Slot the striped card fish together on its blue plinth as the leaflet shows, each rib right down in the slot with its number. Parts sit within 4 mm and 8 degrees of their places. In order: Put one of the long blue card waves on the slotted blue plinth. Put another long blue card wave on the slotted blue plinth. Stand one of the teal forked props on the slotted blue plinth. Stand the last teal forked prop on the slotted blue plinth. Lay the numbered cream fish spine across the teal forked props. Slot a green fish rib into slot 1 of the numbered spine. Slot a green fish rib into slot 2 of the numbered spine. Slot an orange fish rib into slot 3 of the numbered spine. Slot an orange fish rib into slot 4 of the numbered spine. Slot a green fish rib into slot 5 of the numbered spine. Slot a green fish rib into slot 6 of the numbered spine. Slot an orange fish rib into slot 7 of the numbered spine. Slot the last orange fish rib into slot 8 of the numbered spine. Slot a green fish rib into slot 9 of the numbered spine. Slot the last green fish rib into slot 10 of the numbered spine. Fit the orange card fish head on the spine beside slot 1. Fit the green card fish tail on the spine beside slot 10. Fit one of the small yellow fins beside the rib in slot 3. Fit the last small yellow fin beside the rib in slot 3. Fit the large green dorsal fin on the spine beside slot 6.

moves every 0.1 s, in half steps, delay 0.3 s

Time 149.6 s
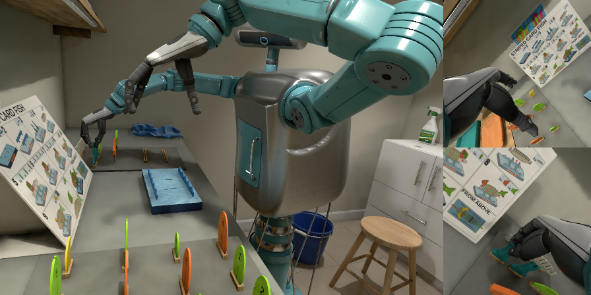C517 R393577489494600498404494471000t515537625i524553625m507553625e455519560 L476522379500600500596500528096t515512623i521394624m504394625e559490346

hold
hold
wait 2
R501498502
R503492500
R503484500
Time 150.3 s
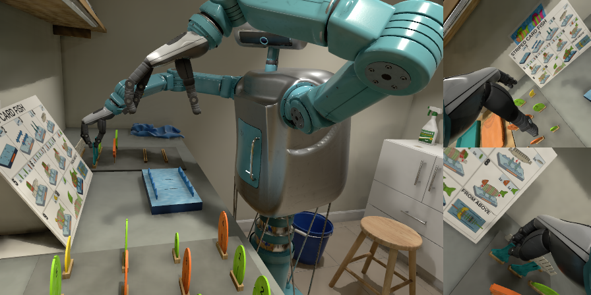C517 R393577489494600498404494471000t515538625i524553626m507552626e455519560 L476522379500600500596500528096t515512623i521394624m504394625e559490346

R502470499
R500460500
R503460500495506497500
R506466498489512493500
R509478498483518488500
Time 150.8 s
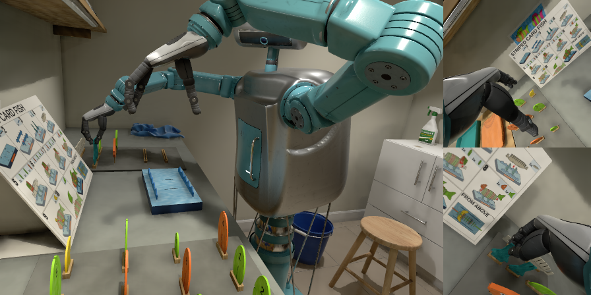C517 R394572489494600498404494472000t515538625i524553626m507552626e456516561 L476522379500600500596500528096t515512623i521394624m504394625e559490346

R510492497479522486500
R513500497478524485500
R515500496478526485500
R515500496476526483500
R513500497475526484500
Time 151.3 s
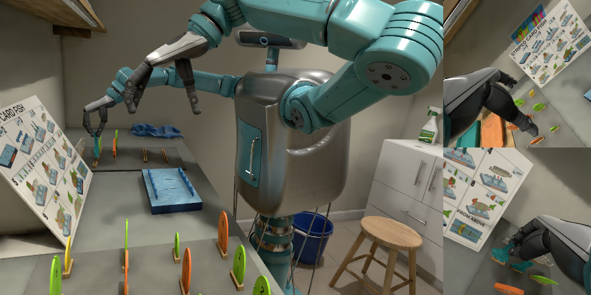C517 R396567488502598483401500488000t515538625i524553626m507552626e457516563 L476522379500600500596500528096t515512623i521394624m504394625e559490345

R513502497475526484500
R515500496478524485500
R515500496478524485500t501505498i499498499
R515502496479526483500e506502511
R515502496478528482500e505500509
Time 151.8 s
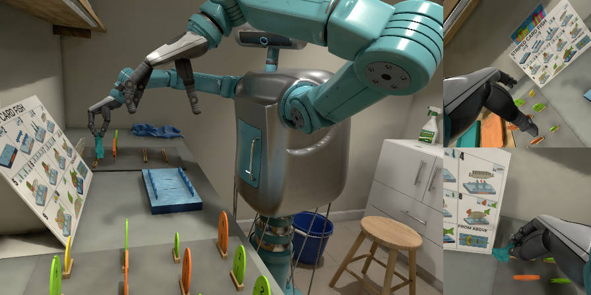C517 R400567486509591460402514510000t515538625i524553626m507552626e458518566 L476522379500600500596500528096t515512623i521394624m504394625e559490346

R515500496481528482500
R516502498481528482500
R515502496481526482500
R515502496481526482500
R516502495481528479500
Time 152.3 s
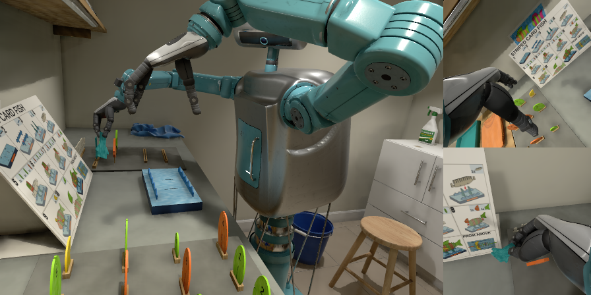C517 R404567484510580441410533529000t516538624i524553625m507551626e459519568 L476522379500600500596500528096t515512623i521394624m504394625e559490345

R516502495481528479500
R516500495481526482500
R516502495482528481500
R516502495484528480500
R516502495485528481500
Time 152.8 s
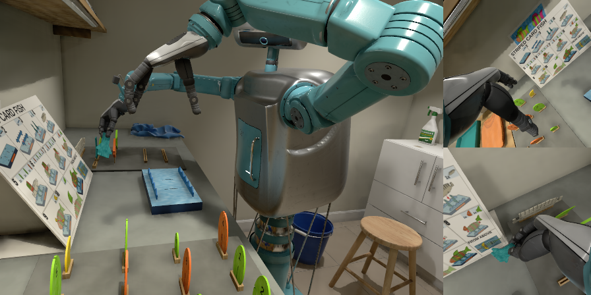C517 R408566482506567426426553542000t516538624i524553625m507551626e461521570 L476522379500600500596500528096t515512623i521394624m504394625e559490346

R516500495485528481500
R518502494485528478500
R518502494485528478500
R518502494485528478500
R518500494485528478500
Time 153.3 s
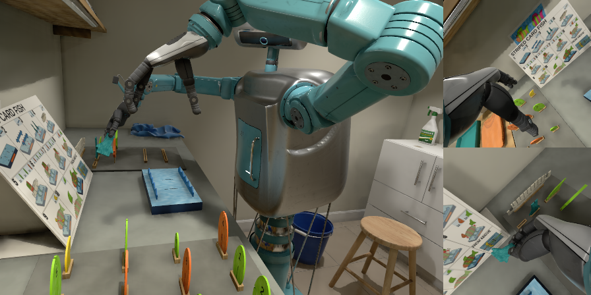C517 R412566480497555417450571549000t516538624i524553625m507551626e461523572 L476522379500600500596500528096t515512623i521394624m504394625e559490346

R516500495487528480500
R518502494487528480500
R518502494488528479500
R518500494487530477500e500496500
R518498491490530477500
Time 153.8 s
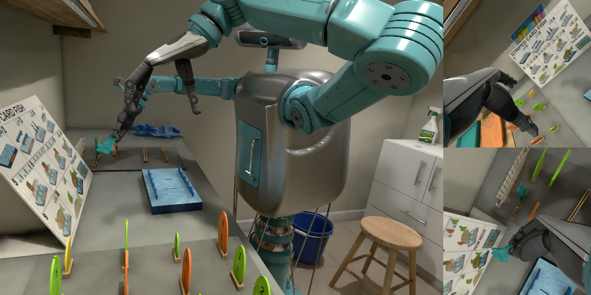C517 R416566478484546413477585548000t516538624i524553625m507551626e462524572 L476522379500600500596500528096t515512623i521394624m504394625e559490346

R517498492490528477500
R517500492490528477500
R517500492490528477500
R518500491491528476500
R518500491491528476500
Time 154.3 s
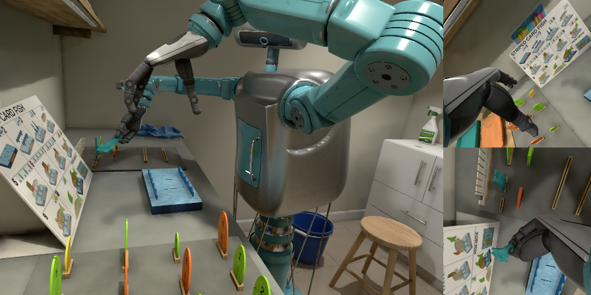C517 R420566476469542414508591541000t516538624i524553625m507551626e461524572 L476522379500600500596500528096t515512623i521394624m504394625e559490346

R517500492491530476500
R517498492491530476500
R518498491493528478500
R518498491493528478500
R517500492494528477500
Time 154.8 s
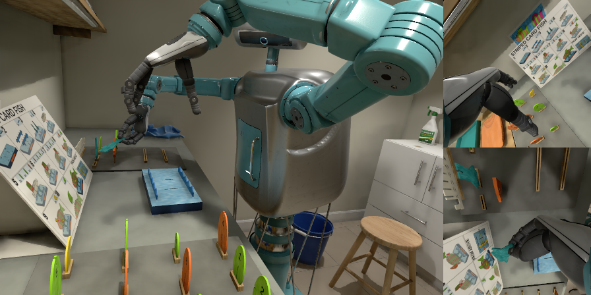C517 R424566474456543421537589528000t516538624i524553625m507551626e461525570 L476522379500600500596500528096t515512623i521394624m504394625e559490346

R517498492494528477500
R515498490496530475500
R515498490496530475500
R515498490496528475500
R515498490494528477500e495494491
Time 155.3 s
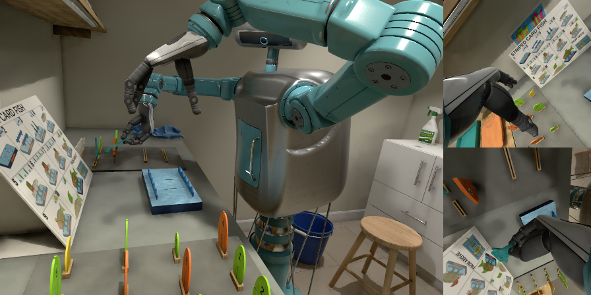C517 R428566473446549432559580510000t516538624i524553625m507551626e459525568 L476522379500600500596500528096t515512623i521394624m504394625e559490346

R515498490496528475500
R515496490496528475500
R514496492496530475500
R515498490496530475500
R515498490497528474500
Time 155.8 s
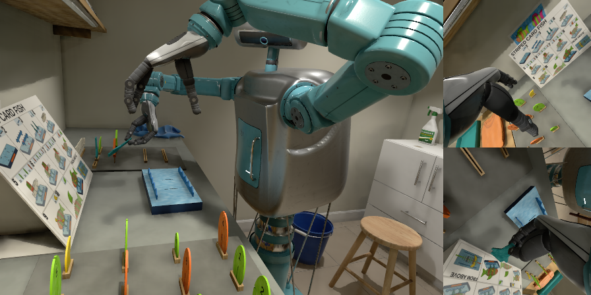C517 R432566470442559444576564489000t516538624i524553625m507551626e458525565 L476522379500600500596500528096t515512623i521394624m504394625e559490346

R514496489500528474500
R513496490500528474500
R513496490499528476500
R514498492499528476500
R514498492500528474500
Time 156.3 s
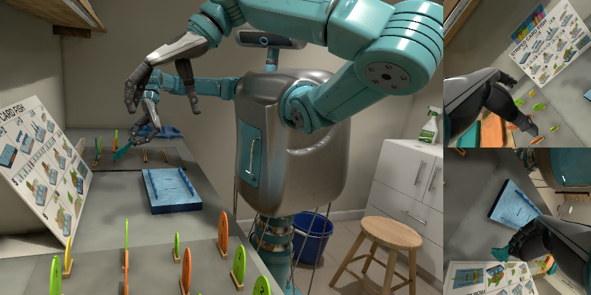C517 R436565468444571459582546467000t516538624i524553625m507551626e456524562 L476522379500600500596500528096t515512623i521394624m504394625e559490346

R513498490500528474500
R513496490500528474500
R511496491500528474500
R511498491500528474500
R511498491502526473500
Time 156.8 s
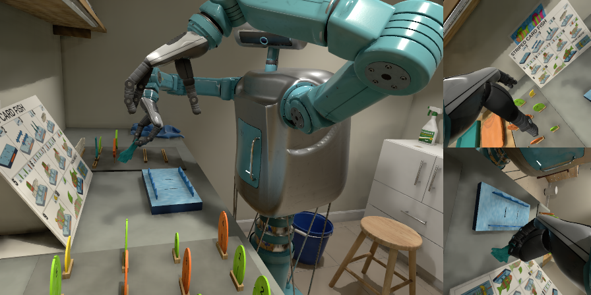C517 R440565466452583472579527445000t516538624i524553625m507551626e455525559 L476522379500600500596500528096t515512623i521394624m504394625e559490346

R513498490502526473500
R511498491503528475500e497492492
R511498491504526476500
R506498495502516483500
hold
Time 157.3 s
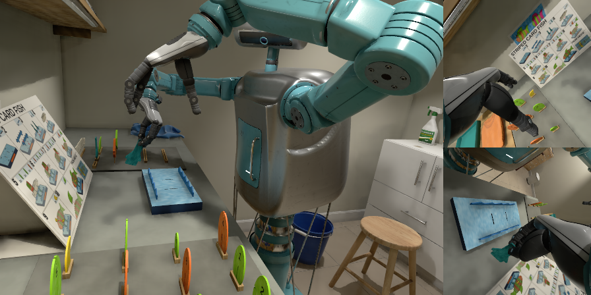C517 R444565465468593483567510427000t516538624i524553625m507551626e454524557 L476522379500600500596500528096t515512623i521394624m504394625e559490346

hold
hold
R505500496503510490500
R509498493504522479500
R511498491504528473500
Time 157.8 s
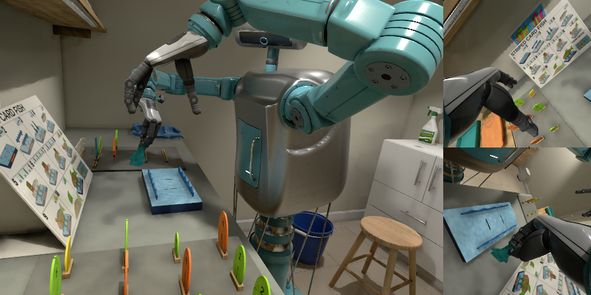C517 R445565464474596486563506422000t516538624i524553625m507551626e454524557 L476522379500600500596500528096t515512623i521394624m504394625e559490346

R511498491504528473500
R509500493503526475500
R508500494503524478500
R506500495502518480500
R505500496501512489500t499505499i500499500
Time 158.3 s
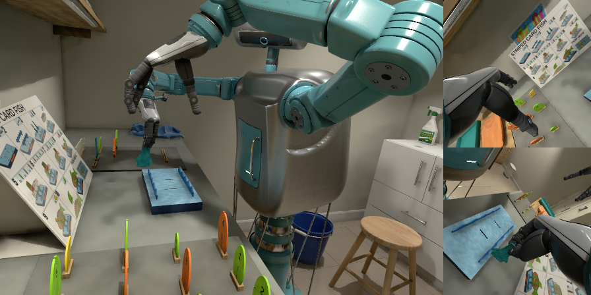C517 R448564462493600493544497410000t516538624i524553625m507551626e453524555 L476522379500600500596500528096t515512623i521394624m504394625e559490346

R502500499501506494500
hold
hold
hold
B497503500
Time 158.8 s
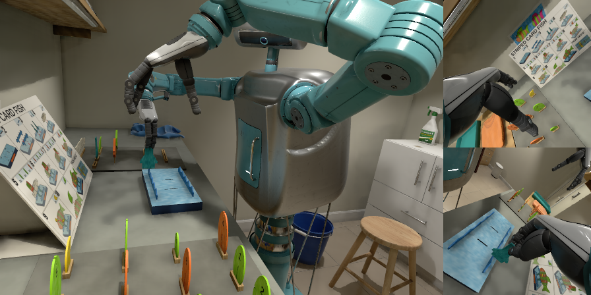C517 R449564462502600495534494406000t515538625i524553626m507552626e453524555 L476522379500600500596500528096t515512623i521394624m504394625e559490346

B491514501
B482527501
B475538501
B472542502
B474539502
B480530501
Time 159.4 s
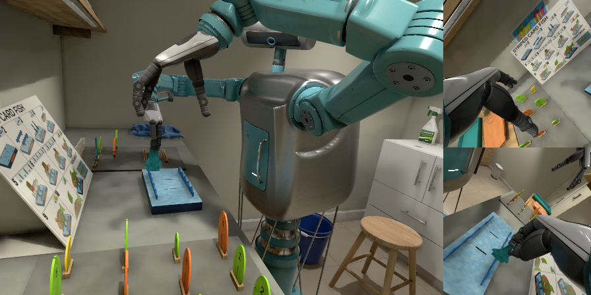C517 R458564454502600495535494406000t515538625i524553626m507552626e462524547 L485522371500600500596500528096t515512623i521394624m504394625e569490338

B489517500
hold
hold
hold
hold
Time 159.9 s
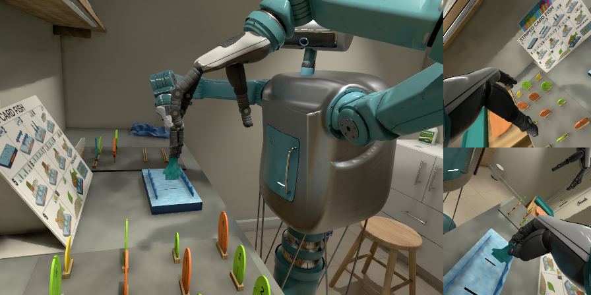C517 R472564442502600495535495406000t515538625i524553626m507552626e475524536 L499522359500600501596500529096t515512623i521394624m504394625e582490327

hold
hold
R500500500
hold
hold
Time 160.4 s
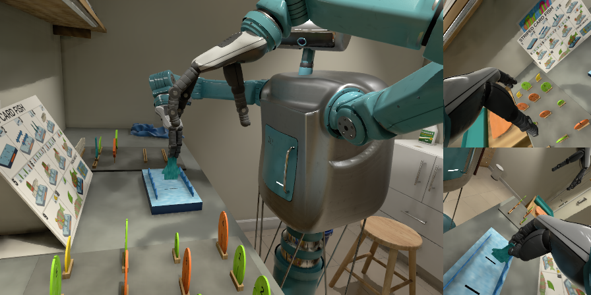C517 R471564443502600495535494406000t515538625i524553626m507552626e474524536 L498522360500600500596500529096t515512623i521394624m504394625e581490327

hold
R500504500
R501510502
R501520502
R501526502
R500524500
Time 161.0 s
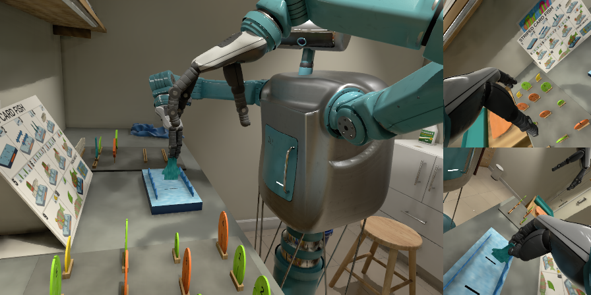C517 R471565443502600495535494407000t515538625i524553626m507552626e474525536 L498522360500600500596500529096t515512623i521394624m504394625e581490327

R500518500t501505498
R500510500
hold
hold
hold
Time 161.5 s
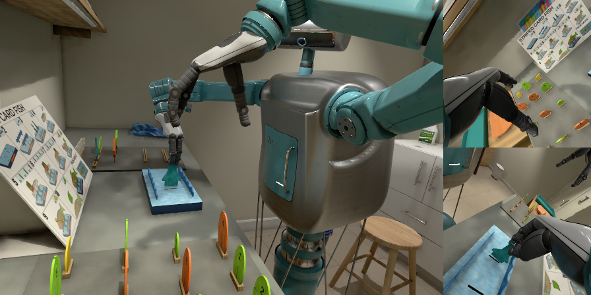C517 R471570443502600495535494407000t516538624i524553626m507551626e475527536 L498522360500600500596500529096t515512623i521394624m504394625e581490327

hold
R498500501499496498500
R498502501498492497500
R500506503498488497500
R500508503499486498500
R498512501
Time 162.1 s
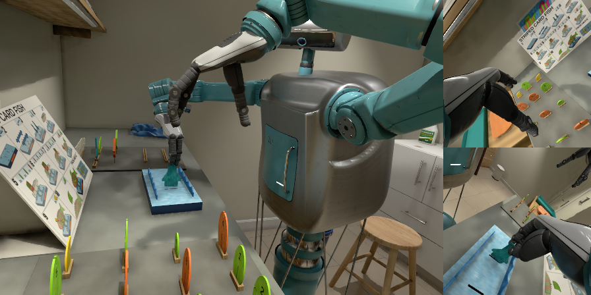C517 R471571443503600494537493408000t516538624i524553626m507551626e475528536 L498522360500600500596500529096t515512623i521394624m504394625e581490327

R498514501
R500512500
R500508500
R500506500
hold
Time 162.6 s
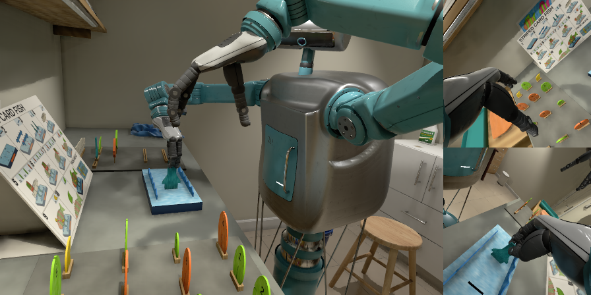C517 R471573444505600494543492410000t516538624i524554626m507551626e475530535 L498522360500600500596500529096t515512623i521394624m504394625e581490327

hold
R500500500
R500498500
R500494500
R500490500t499505499
R500488500
R500492500
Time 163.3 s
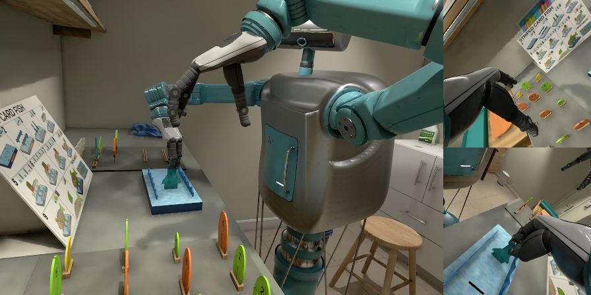C517 R471573444505600494543492410000t516538624i524554626m507552626e474530535 L498522360500600500596500529096t515512623i521394624m504394625e581490327

R500496500
hold
hold
R500502497503500500500
R500504497506498501500
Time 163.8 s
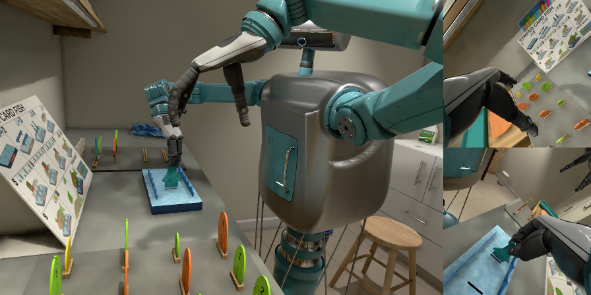C517 R471571444505600494543492410000t516538624i524554626m507552626e474529535 L498522360500600500596500529096t515512623i521394624m504394625e581490327

R502510499
R500514500503498500500
R500514500
R500510500
hold
hold
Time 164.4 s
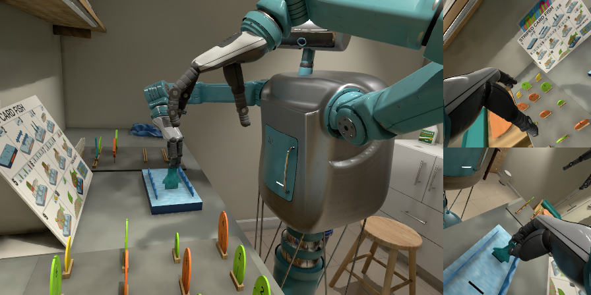C517 R471573443504600497544495410000t516538624i524554626m507552626e474529534 L498522360500600500596500529096t515512623i521394624m504394625e581490327

hold
R500506500
R500512500
R500514500
R500512500
hold
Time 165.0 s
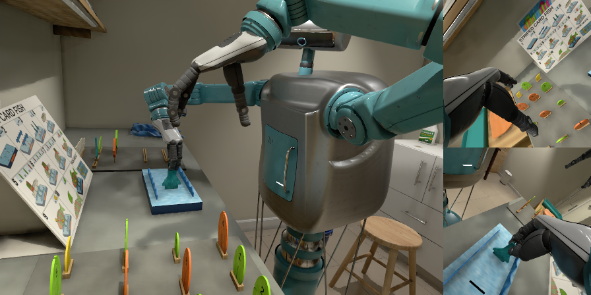C517 R471575443504600497544495410000t516538624i524554626m507552626e474530534 L498522360500600500596500529096t515512623i521394624m504394625e581490327

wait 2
Rt500502499m500498499
Rt499500500i500499500m500499500
Rt500499500i500501500m500501500
Rt500499500i500502500m500502500
Rt500498500i500503500m500503500
Rt500497500i500504500m500503500
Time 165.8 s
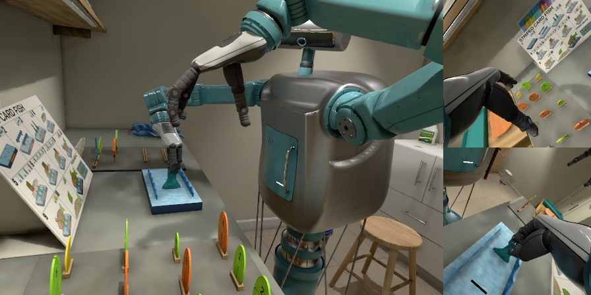C517 R471577443504600497544495410001t516537625i524554626m507552626e474531534 L498522360500600500596500529096t515512623i521394624m504394625e581490327

Rt500496500i500506500m500507500
Rt500498500
Ri500502500m499504500
hold
R500498500
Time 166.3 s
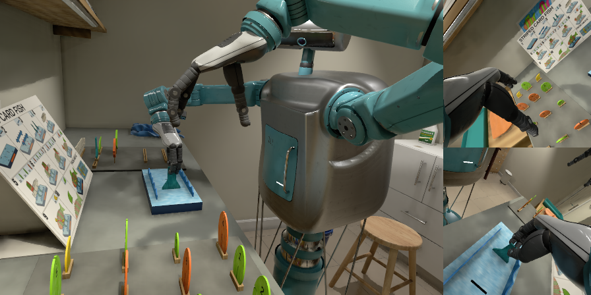C517 R471577443504600497544495410011t516533625i524560626m507558626e474531534 L498522360500600500596500529096t515512623i521394624m504394625e581490327

R500496503
R500494503
R498492501
R500494500
hold
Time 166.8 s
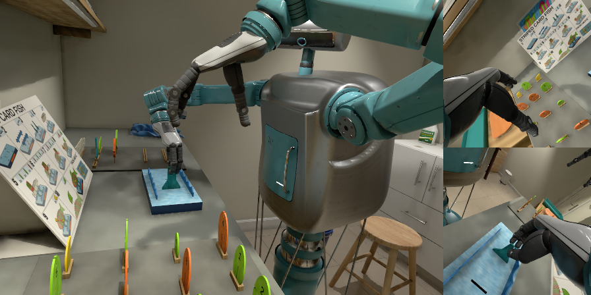C517 R471576444504600497544495410013t516533625i524561626m506560626e474531534 L498522360500600500596500529096t515512623i521394624m504394625e581490327

hold
hold
R498490501t499496500i500504500m500504500
R498480501t499495500i500505500m500505500
R495468504497500500500t500496500
R489460509490502497500
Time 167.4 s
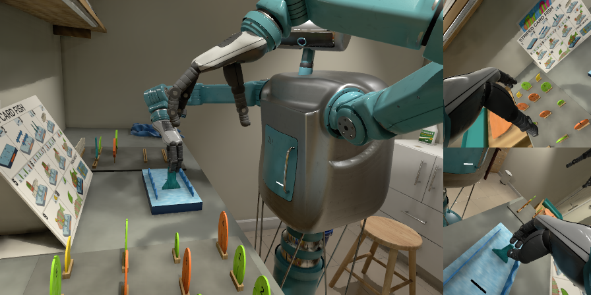C517 R471575444504600497544495410014t515532625i524561626m506561626e474530534 L498522360500600500596500529096t515512623i521394624m504394625e581490327

R481466515481504495500
R476482521473504491500
R471494525467504491500
R470498526464506490500
R468500528464508490500
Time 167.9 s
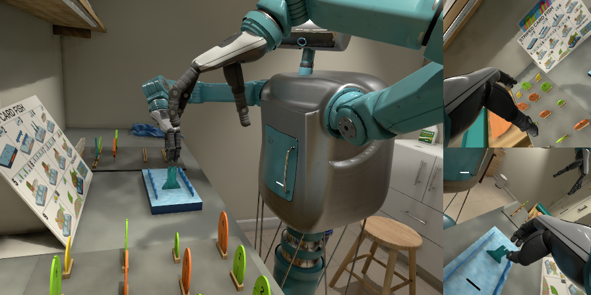C517 R468567446507598484542483411022t515528625i524565626m506565626e476530540 L498522360500600500596500529096t515512623i521394624m504394625e581490327

R468502528467512491500
R470502526468516492500
R470502526467520493500
R470502526468520495500
R470502526471522495500
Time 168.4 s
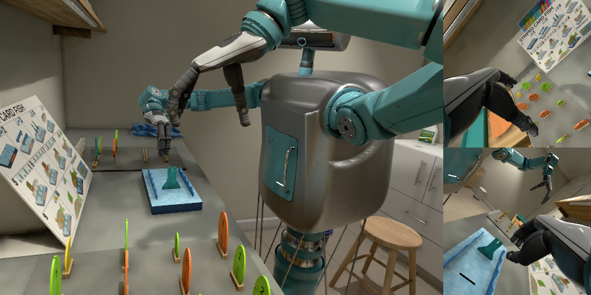C517 R460566452512588454532453418022t515528625i524565626m506565626e484540551 L498522360500600500596500529096t515512623i521394624m504394625e581490327

R470502524472524494500
R471504525475528494500
R471502525478530495500
R473500524481532495500
R475500523482532496500
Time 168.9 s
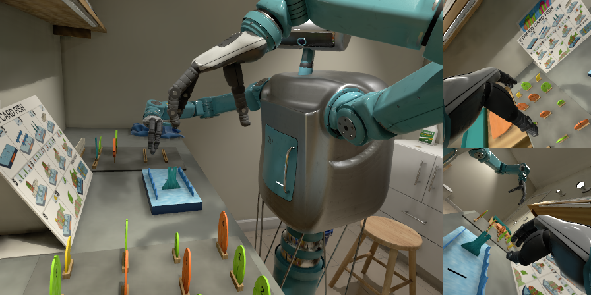C517 R452566458503572431512431429022t515528625i524565626m506565626e493547559 L498522360500600500596500529096t515512623i521394624m504394625e581490327

R472502522483534495500
R472502522488536494500
R473500521491536492500
R473498521494536492500
R473498521497536492500
